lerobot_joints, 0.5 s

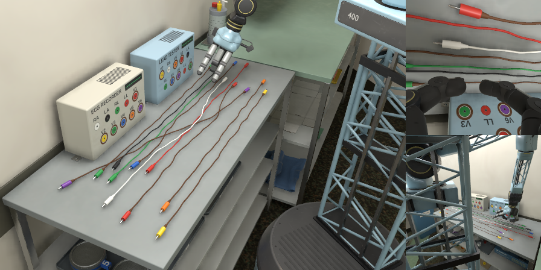R joints 95 65 19 110 -60 -2 -71, 258 -588 58, 33 -12 -94, 71 69 16, 18, tips 0 -22 159, 30 125 157, 0 19 160, -30 125 157. Torso joints 756. Base. Camera 1052 678 790, -42 -70 -57, -87 49 4
{"j1.pos": 95.2, "j2.pos": 64.9, "j3.pos": 18.7, "j4.pos": 109.9, "j5.pos": -59.7, "j6.pos": -2.4, "j7.pos": -71.0, "grip.pos": 12, "thumb_x.pos": 0.0, "thumb_y.pos": -22.5, "thumb_z.pos": 158.8, "index_x.pos": 30.3, "index_y.pos": 125.1, "index_z.pos": 156.5, "middle_x.pos": 0.0, "middle_y.pos": 18.6, "middle_z.pos": 160.1, "ring_x.pos": -30.3, "ring_y.pos": 125.1, "ring_z.pos": 156.5, "t1.pos": 756.1, "forward.pos": 0.0, "left.pos": 0.0, "turn_left.pos": 0.0}

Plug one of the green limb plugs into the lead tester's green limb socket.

{"j1.pos": 84.2, "j2.pos": 60.9, "j3.pos": 10.8, "j4.pos": 117.4, "j5.pos": -46.1, "j6.pos": -11.0, "j7.pos": -76.7, "grip.pos": 11, "thumb_x.pos": 0.0, "thumb_y.pos": -20.5, "thumb_z.pos": 157.8, "index_x.pos": 30.3, "index_y.pos": 125.7, "index_z.pos": 155.9, "middle_x.pos": 0.0, "middle_y.pos": 18.9, "middle_z.pos": 160.3, "ring_x.pos": -30.3, "ring_y.pos": 125.7, "ring_z.pos": 155.9, "t1.pos": 756.1, "forward.pos": 0.1, "left.pos": 0.0, "turn_left.pos": 0.0}
